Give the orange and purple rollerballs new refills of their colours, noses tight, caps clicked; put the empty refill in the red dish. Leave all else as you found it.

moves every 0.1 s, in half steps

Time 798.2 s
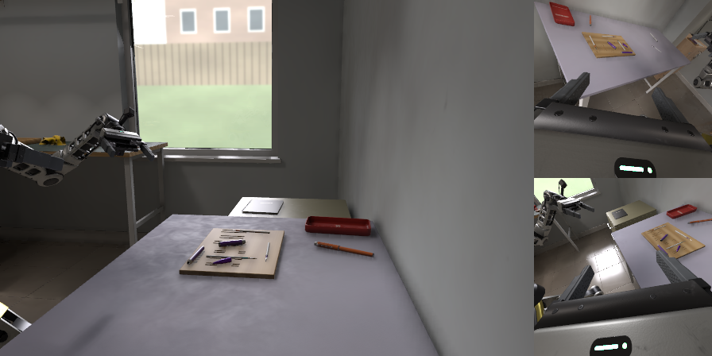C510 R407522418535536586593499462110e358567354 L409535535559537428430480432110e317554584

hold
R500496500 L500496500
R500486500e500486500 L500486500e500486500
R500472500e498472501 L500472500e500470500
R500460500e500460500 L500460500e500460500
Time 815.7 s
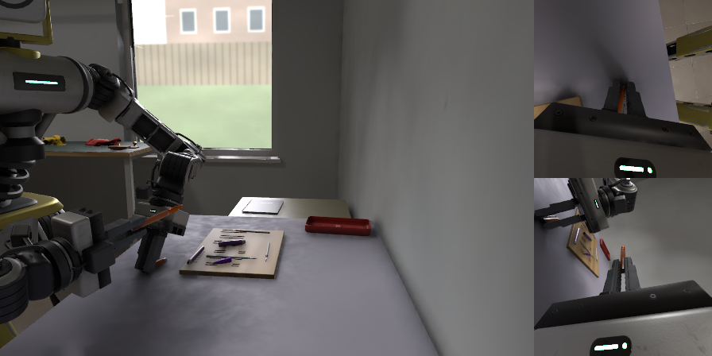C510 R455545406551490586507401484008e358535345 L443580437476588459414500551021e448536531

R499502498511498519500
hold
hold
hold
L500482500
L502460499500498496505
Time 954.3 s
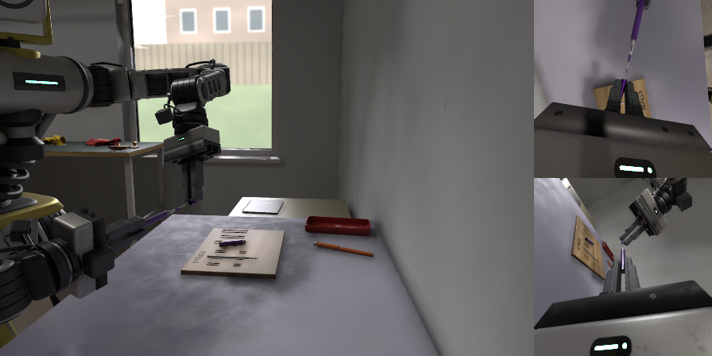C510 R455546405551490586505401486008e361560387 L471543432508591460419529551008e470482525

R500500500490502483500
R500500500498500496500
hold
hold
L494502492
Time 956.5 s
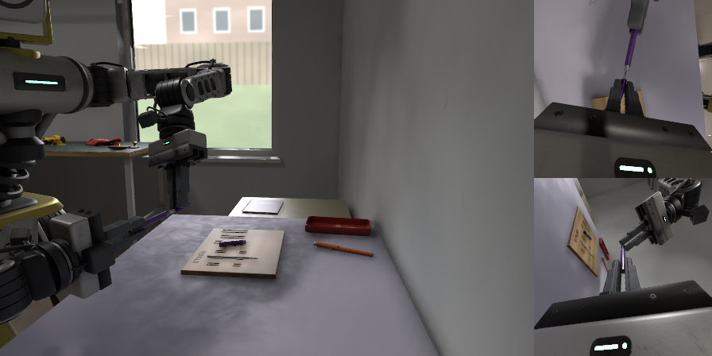C510 R455546405551490586497401490008e361560387 L465544424508591460419529551008e471482516

L496502491
L496500491
L497500493
L497500495
L496502495
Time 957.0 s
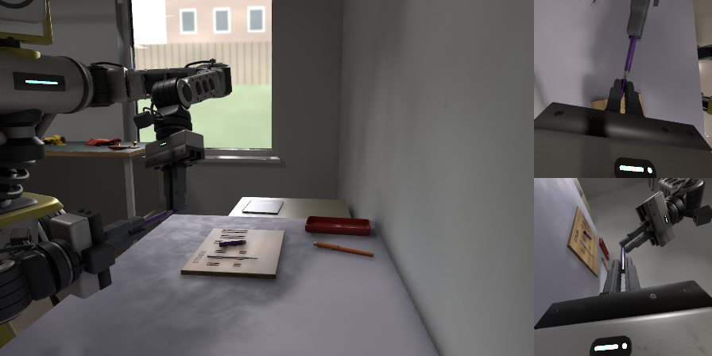C510 R455546405551490586497401490008e361560387 L465544422508591460419529551008e472482514

L496502495
L494502496
hold
L496500497
hold
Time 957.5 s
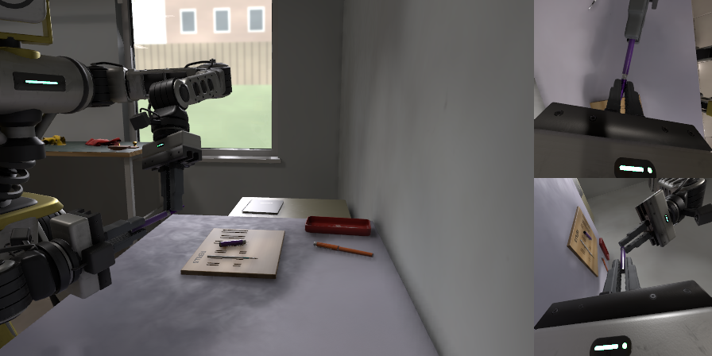C510 R455546405551490586497401490008e361560387 L463544421508591460419529551008e472483513

hold
L499500498
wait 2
L497498499
hold
L499502498
L502506499
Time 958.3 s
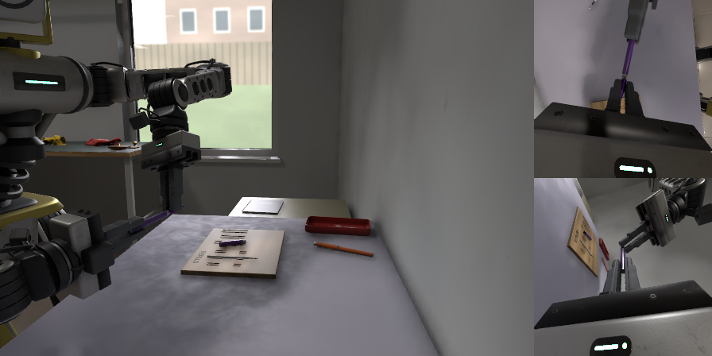C510 R454546405551490586497401490008e361560387 L463544421508592461419529551008e472483512

L499502498
L497494499
L499498498
L504506498
L502502499
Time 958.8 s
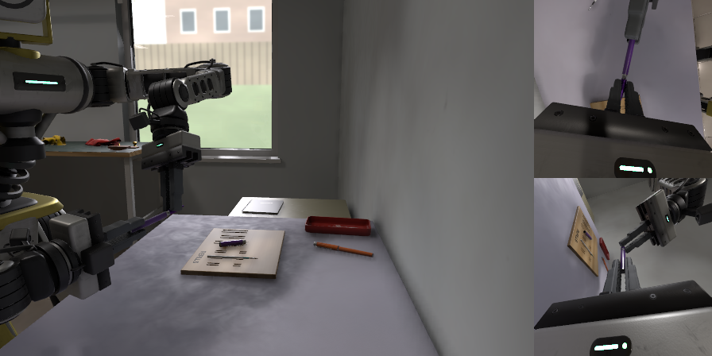C510 R455546405551490586497400491008e361560387 L463545420508591460419529551008e472483512

L497494499
L499498498
L504508498
L503502501
L501494502
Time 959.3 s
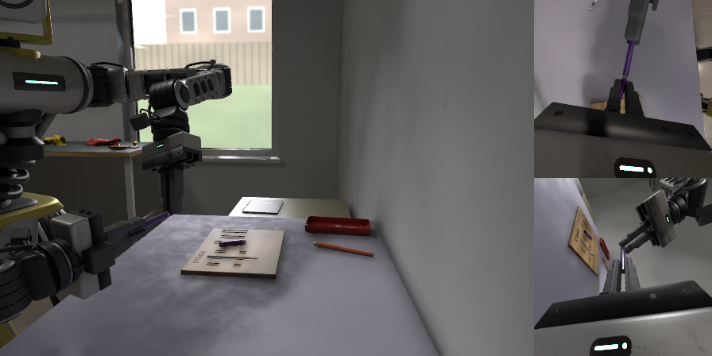C510 R455546405551491586497400491008e361560387 L464545420508591460419529551008e472483512

L502498499
L504506498
L502502499
R498498501504498505500 L498494501
R498498501525494539500 L500496500e499490498
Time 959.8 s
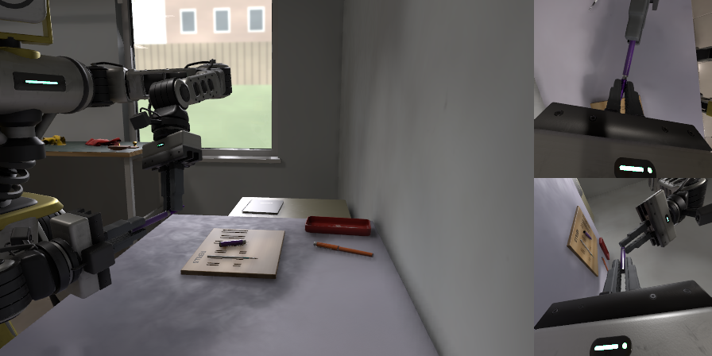C510 R455546405551490585498401489008e361560387 L464544420508591460419529551008e472483512

R500500500545490576500 L501504497
R500500500554488592500e491492482 L498506496
R498500501556488595500 L496502497
R498500501558488594500 L497500499
R500500500558490594500
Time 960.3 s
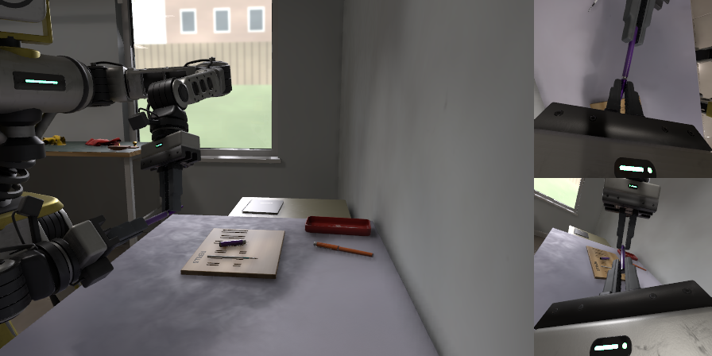C510 R455546405551490586569445453008e359558382 L463544420508591460419529551008e472482512

R500498500556490595500e492494479 L499500498
R500498500553490590500
R501498502535494556500 L501500502
L504500505
L506500508
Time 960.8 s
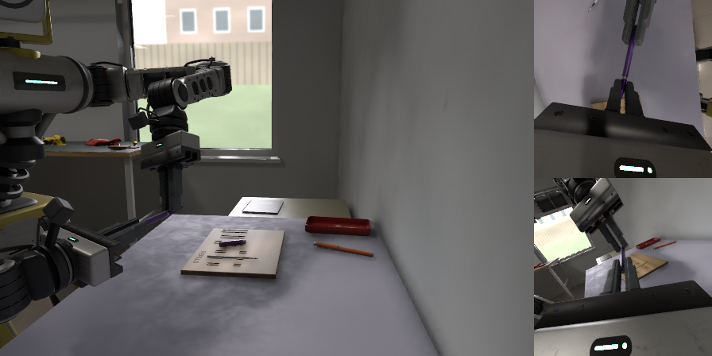C510 R455546405551490585586512450008e357557377 L463544420508591460419529552008e472482512

R500500500500500500500 L507500510
hold
hold
hold
L504500505501498497512
hold
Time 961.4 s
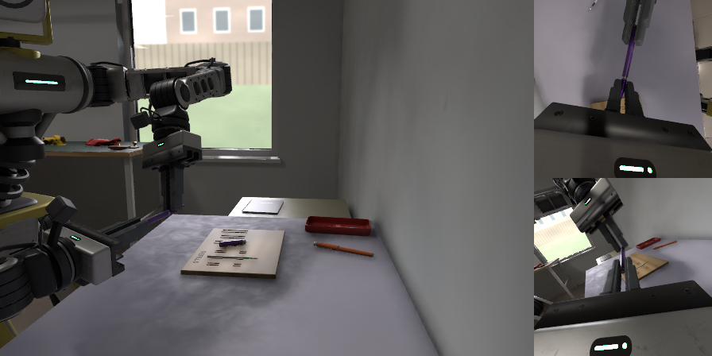C510 R455546406551490586586513450008e357557377 L463544421508591460419530551008e472482513

hold
hold
R500500500487502477500 L500502500
R500500500465506439500 L499506498
R500500500448510414500 L500508496
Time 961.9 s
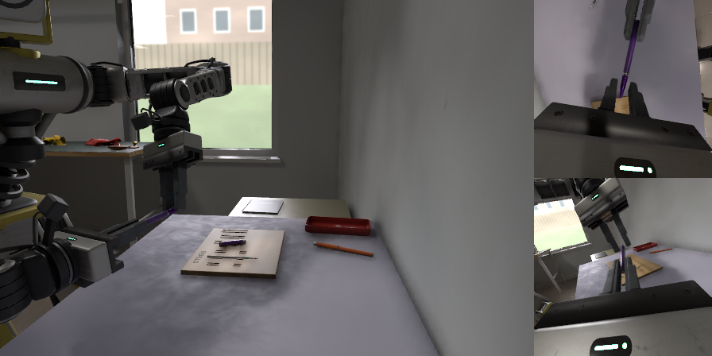C510 R455546405551490586585488448008e358557379 L464545421509591460419530551020e472482513

R502500499445512407500 L499508494
R500500500444510405500 L499506494
R500500500442510406500 L500506496
R500500500442510406500e510508526 L499504498
R500500500444512405500 L499502498
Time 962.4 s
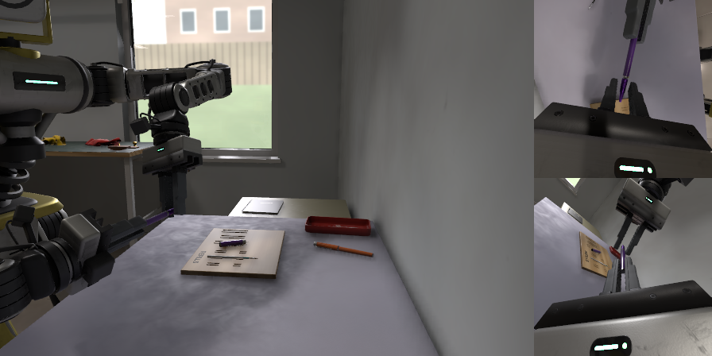C510 R455546405551490586531409472008e360559385 L464546420509591460419530551020e472483512

R500500500456508426500 L500500500500502500500
R500500500479504464500 L500500500
hold
R500500500499500498500
L500500500500500500480
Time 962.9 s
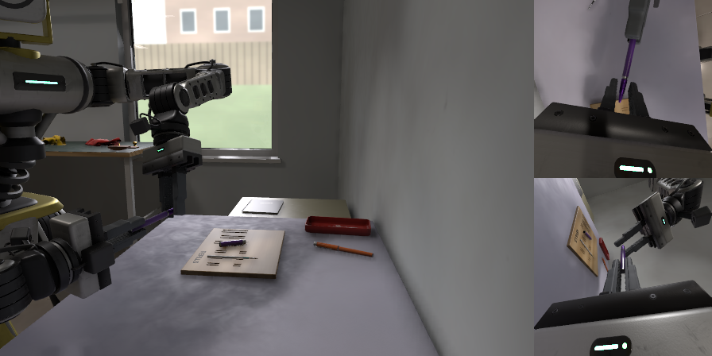C510 R455546405551490586497401490008e361560387 L464546420508591460420530552020e472483512

hold
hold
hold
hold
hold
R500500500523496540500 L500500500501498502500
